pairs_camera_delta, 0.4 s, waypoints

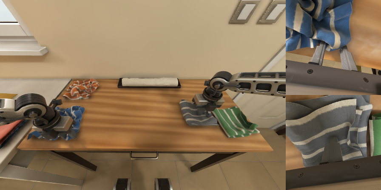R 295 93 527, 1 70 72, 100 0 -1, 0. L -326 180 445, 0 70 71, 100 -1 0, 33. Base. Head 0 46. Camera 1260, 0 -70 -72

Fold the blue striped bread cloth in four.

R: position x=+0 y=+1 z=+1 grip=+1 | L: position x=-1 y=+2 z=+3 grip=-2
